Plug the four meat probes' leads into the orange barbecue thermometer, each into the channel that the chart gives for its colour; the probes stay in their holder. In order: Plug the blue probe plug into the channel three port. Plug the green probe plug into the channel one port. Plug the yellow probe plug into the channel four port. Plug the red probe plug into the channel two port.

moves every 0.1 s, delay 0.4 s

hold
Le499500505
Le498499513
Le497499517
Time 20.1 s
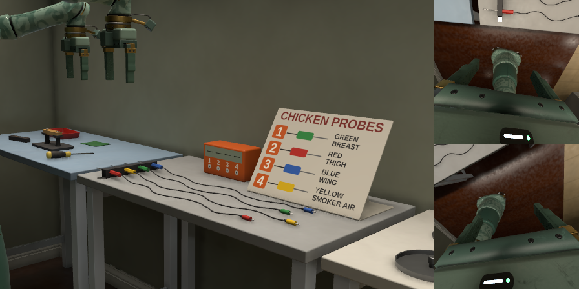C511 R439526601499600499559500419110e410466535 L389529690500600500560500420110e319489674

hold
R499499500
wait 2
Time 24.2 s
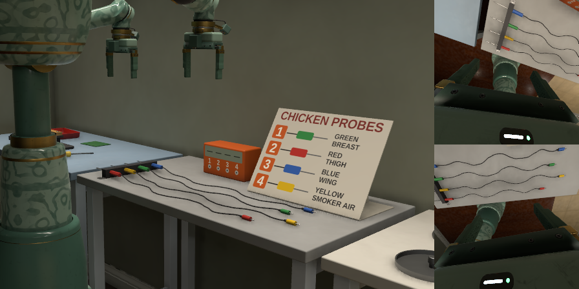C511 R491526651499600499579500438110e481466580 L419529723500600501579501439110e350486705

R504499498500503499460 L498498500e499482521
R510498496500507498460 L498495501e500490511
R518497493500511498460 L499492500
R524496490500515497469 L500488499
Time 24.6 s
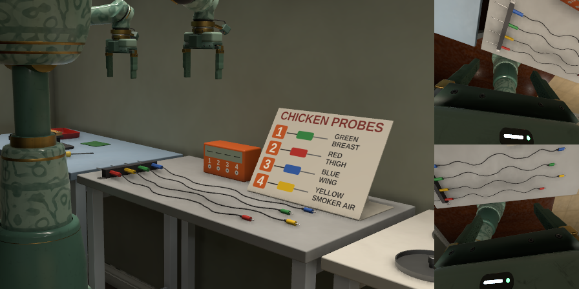C511 R491526651499600499579500438110e481466580 L419529723500600501579501439110e347478720

R528495489500518496500 L501486500
R529495489501519495500 L500486500
R529495489501519495500 L500486500
R528496489500518495500 L499486500e502490508
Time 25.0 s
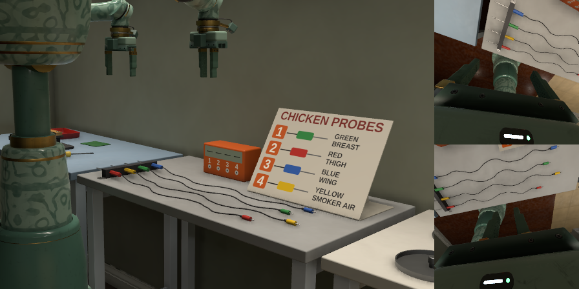C511 R497525649502600499570498429028e482465579 L418527723500600500579500439110e346473726

R528495489500518495500 L499486500
R529495489500518496500 L500486500
R529496489500518496500 L500486500
R528496489500519495500 L500486500
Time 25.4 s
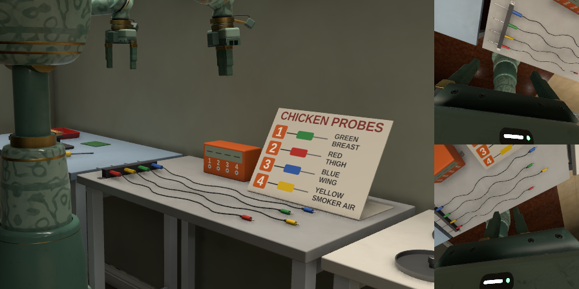C511 R510523644509600498547494412028e484462577 L419521723501600500579500439110e346470728

R526495489501519495500 L500486500
R524495489501518495500 L499486499
R523496490500518495500 L499486499
R522496491500518495500 L499486500
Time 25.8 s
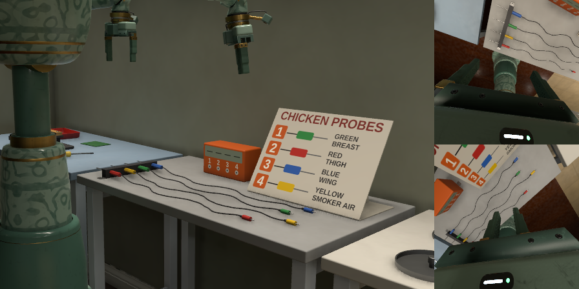C511 R521522640513599495524492403028e485460577 L418515723501600500579500439110e347466731

R522496491500518496500 L500486501
R522496491500519496500 L500486500
R527495489500519495500 L500486500
R534494486500518495500 L500486500
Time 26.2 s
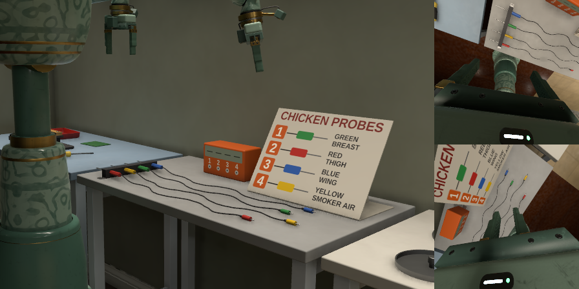C511 R533520635519598491491492401028e486459578 L418509723501600500579500439110e347463734

R536494485500518495500 L500486500
R534495486500518495500 L499486499500500501500
R531495487500518495500 L499486500e503492504
R529495488500517495500 L499487500e502494503
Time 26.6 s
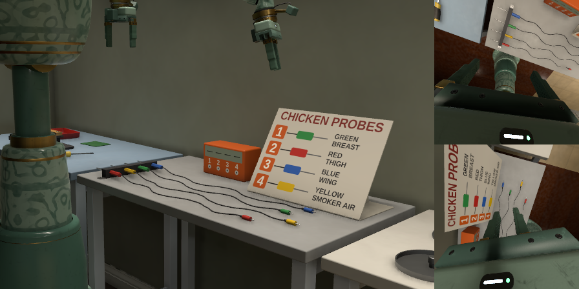C511 R545518631522596485463494407028e487458582 L418502723501600500579500439110e348459736

R523495491500514496500 L500489500
R516496493500510497500 L500492500
R509498496500506497500 L499495500
R503499498500502498500
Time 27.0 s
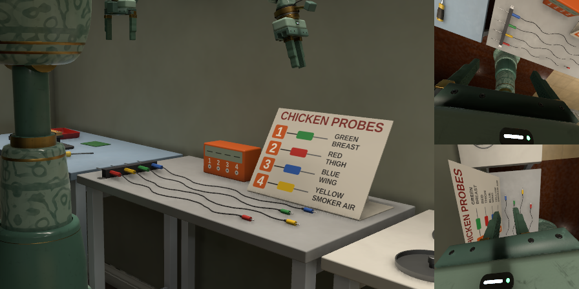C511 R560516625523595479439497421028e490456591 L418496723500600500579500439110e349455738

hold
hold
R500499500
R500500500 L500501500
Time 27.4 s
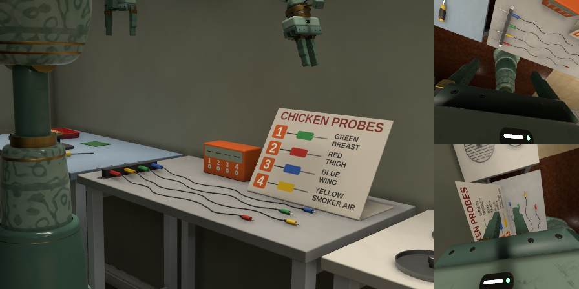C511 R566515623524594476428500430028e492454599 L418493723500600500579500439110e350452739

R500503500e499506502 L500504500e500497503
R499508500e498512502 L500507499e499495506
R499511500e499515502 L499510500e499499507
R500513500e499517501 L499514500e499503505
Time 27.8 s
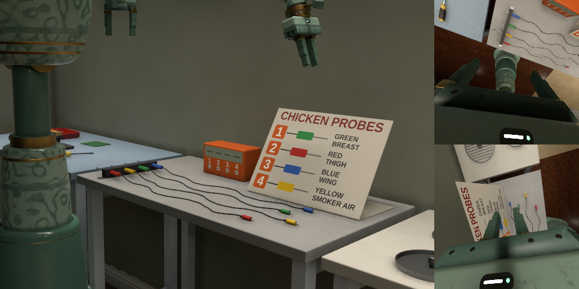C511 R566515622524594476429500430028e492454598 L418493723500600500579500439110e350452740

R500517500e499520501 L500517500e500507505
R500520500e499522502 L500520500e500510504
R500523499e499523503 L499523500e499513503
R499525499e498523503 L499524500e499515502
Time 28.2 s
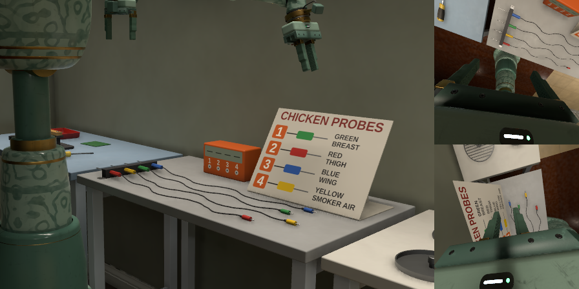C511 R566519623524594476429500430028e491458599 L418498723500600500579500439110e349452741

R499522500e499522502 L500521500e500514502
R500520500e500521501 L500520500e500514502
R500520500e500521501 L499520500e500515502
R500520500e499521501 L499520500e500515502
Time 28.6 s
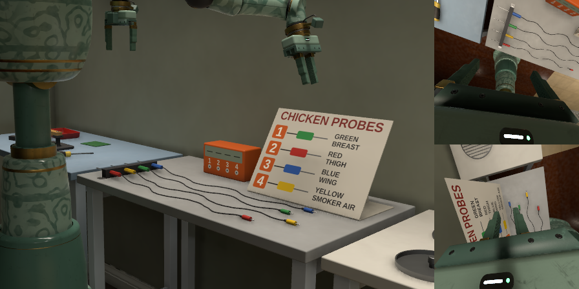C511 R566529622524594476429500430028e491467600 L418507723500600500579500439110e349456743

R500518500e500521500 L500518499e500515502
R499518500e500522500 L500519499e501516502
R499520500e499523501 L499521500e500516502
R499520500e499522501 L499520500e500516502
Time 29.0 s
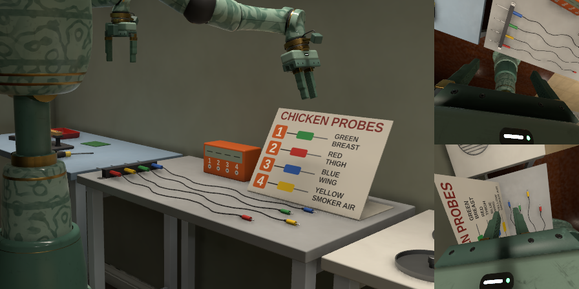C511 R566538622524594476429500430028e490477601 L418517723500600500579500439110e349463744

R500519500e500521501 L500518500e501516502
R500521499e500522501 L500520499e501517502
R499520499e500522500 L500520500e501517502
R499519500e500521500 L500519500e500516502
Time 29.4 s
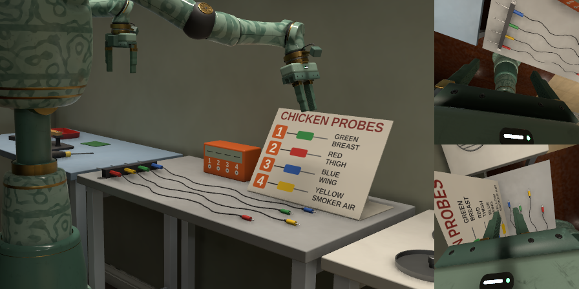C511 R566547623524594476429500430028e490486601 L418526723500600500579500439110e350469745

R500517500e500520500 L499517500e500515502
R500518500e500521501 L499518500e500515502
R499519500e500522500 L499519500e501516502
R499519500e500522500 L500519500e501517502
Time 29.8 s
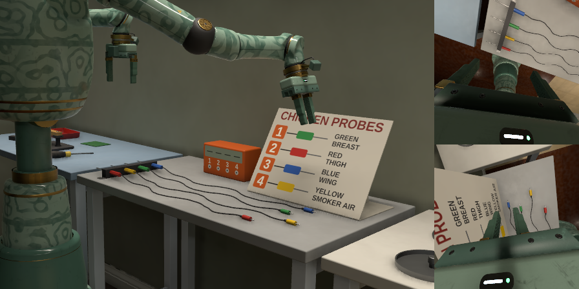C511 R566556623524594476429500430028e490496601 L419534723500600500579500439110e350477745

R500519499e500521500 L500519499e501517502
R500519499e500521501 L500519499e501516502
R500518499e500521501 L499518500e501515502
R500518500e500521500 L499518500e501515503
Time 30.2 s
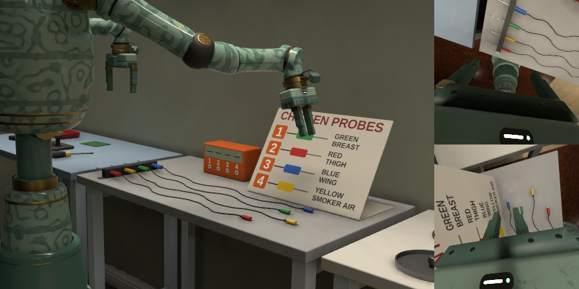C511 R566564623524594476429500430028e490505601 L418543723500600500579500439110e350484746

R499520500e501522500 L500520500e501517503
R499519500e500522500 L500519500e501517503
R500518500e500521500 L499518500e501516503
R500519500e500522501 L499519500e501516503
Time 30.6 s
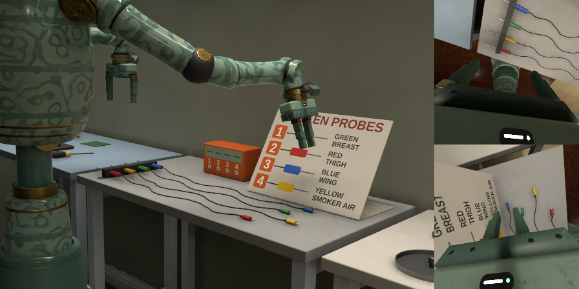C511 R566573622524594476429500430028e490514601 L418551723500600500579500439110e351491747

R499519499e500522501 L500519500e502517503
R499518500e500521500 L500518500e502515503
R500517500e501521500 L500517500e502515503
R500518500e501522501 L499518500e502516504
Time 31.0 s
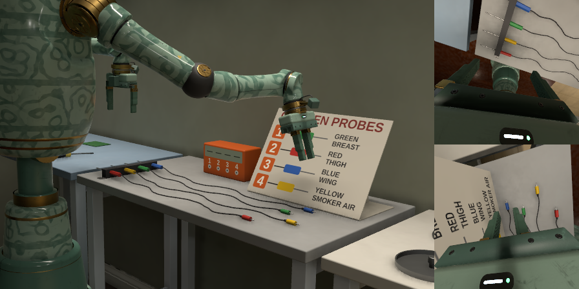C511 R566581623524594476429500430028e490524601 L418560723500600500579500439110e351498748

R500519500e500523501 L499519500e502516504
R499518500e500523501 L500518500e502515504
R499518499e500523501 L500518500e502515504
R500519499e500523501 L499519499e502515504
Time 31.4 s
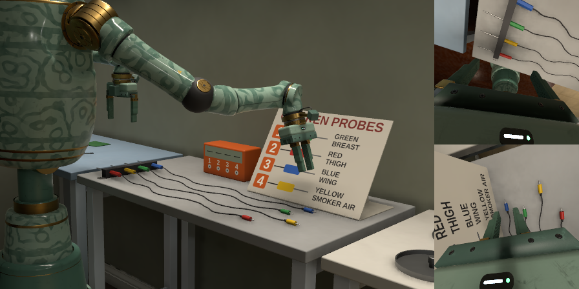C511 R566589622524594476429500430028e490533601 L419568723500600500579500439110e352505749

R500518500e500523502 L499518500e502514504
R499515500e500524502 L500515500e503512505
R499511500e500523501 L500512500e503510505
R500508499e500517502 L499508500e502505504
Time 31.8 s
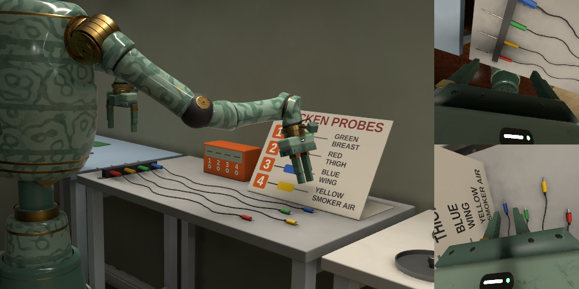C511 R566598622524594476429500430028e489544602 L419576723500600500579500439110e353512751

R500505499e499509504 L499504499e502500502
Re499503503 Le501498500
hold
hold
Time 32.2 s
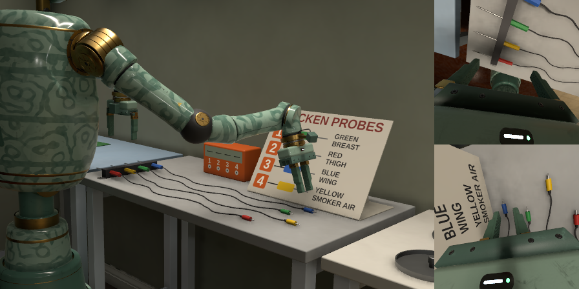C511 R566604623524594476429500430028e489554602 L419583723500600500579500439110e354517753

hold
R502509501
R504518502
R505525502
R505527502500500500500
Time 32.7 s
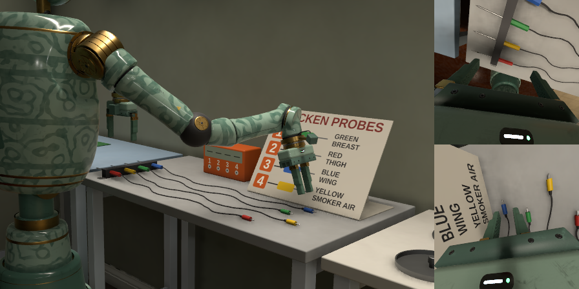C511 R566605622524594476429500430028e489556603 L418583723500600500579500439110e354517753

R502522502
R500514501
R500506500
hold
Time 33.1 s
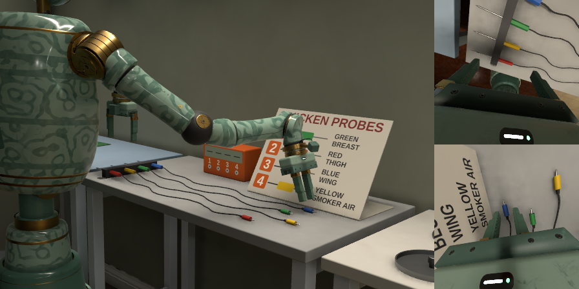C511 R568612623524594476429500430028e490555605 L418583723500600500579500439110e354517753

hold
R500502500500500500472
hold
R500502500
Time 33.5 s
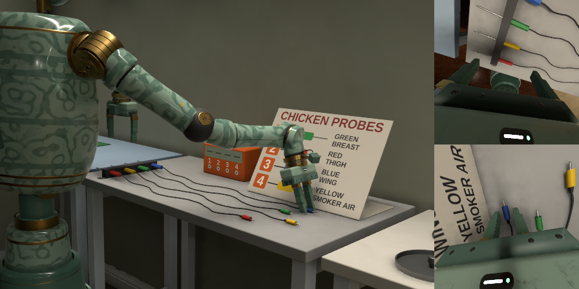C511 R569618623524594475429500430028e490554608 L418583723500600500579500439110e354517753

hold
hold
hold
R498492502500497500500
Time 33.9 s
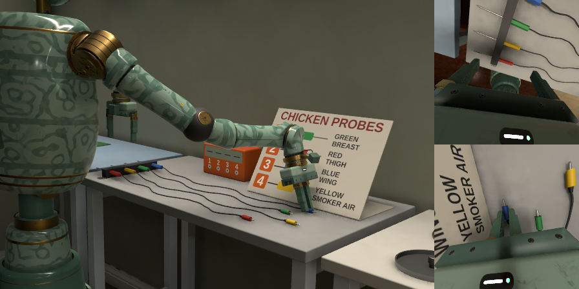C511 R568618624524594475429499430012e490554609 L418583723500600500579500439110e354517753

R495480506500494500500
R489468513500491500500
R482463519500488500500
R479470521500486500500
R480481520500484501500e492510493
R476488523500483501500e491510494
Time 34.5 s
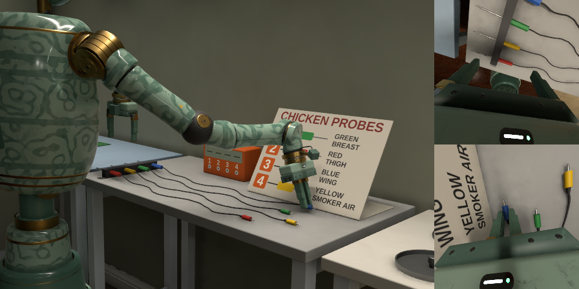C511 R568614625525594477432500427012e489556606 L419583723500600500579500439110e354517753

R472492526500482501500
R468494530500482501500
R466495532500482500500
R466495533500482500500
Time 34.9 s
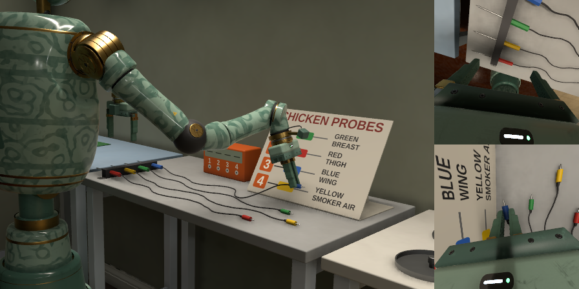C511 R559602634530594483449500414012e485562602 L418583723500600500579500439110e354517753

R468494532499482501500
R469494533499481501500
R470494535500481500500e495505508
R471495536500482500500e497503510
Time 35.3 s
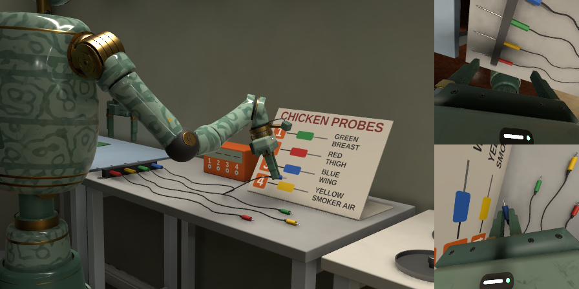C511 R545599646533594491474500403012e479567601 L418583723500600500579500439110e354517753

R472495537501482501500
R473494539501481501500
R474494541500481500500
R475494542500482500500
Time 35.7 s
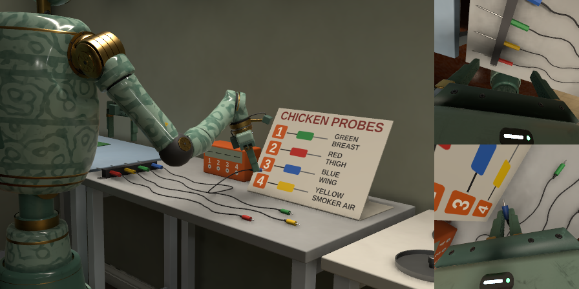C511 R532597661534594500502499400012e475570605 L418583723500600500579500439110e354517753

R477494542501482500500
R479494542501482500500
R479494543500482500500
R480494543500482500500
